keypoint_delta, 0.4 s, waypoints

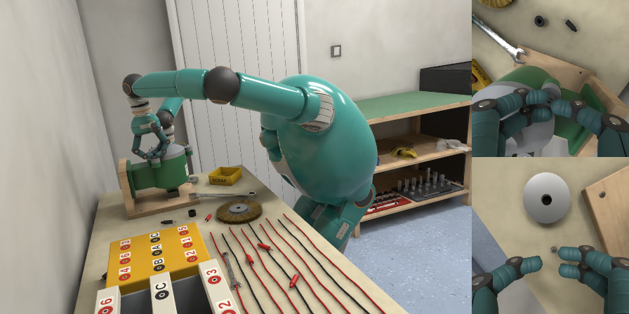R -303 453 1295, 1 100 1, -12 1 -99, 18, tips 0 -18 130, 12 17 130, -12 17 130. L -301 296 1061, 3 99 11, -84 9 -54, 0, tips 0 9 129, 12 -10 131, -12 -5 129. Base. Camera 1282, -3 29 96, 99 12 0

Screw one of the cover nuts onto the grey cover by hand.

R500500500500500505499500496t500500500i500500500m500500500 L506500501496498517501502483t500497498i500504498m500500501
